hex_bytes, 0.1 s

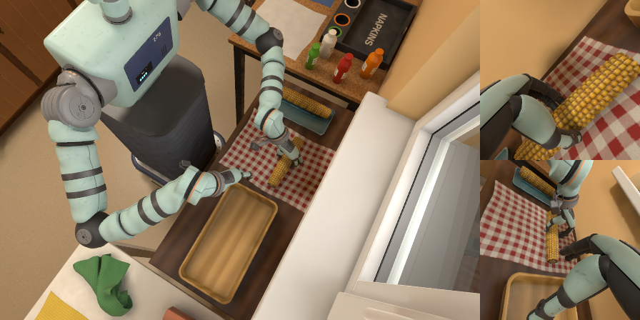R -30 835 232, 0 100 0, 90 0 44, 81, tips 13 -10 103, 18 89 104, 3 90 105. L 155 953 344, 0 100 0, -85 0 53, 39, tips 13 -13 105, 18 -65 106, 3 -66 105. Base. Camera 984, -1 94 34, 100 1 0

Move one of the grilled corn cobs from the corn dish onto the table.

8008008008008008000008008008008008008008008008008007FC8038008008007C68008008008017ED8068007ED805800800800
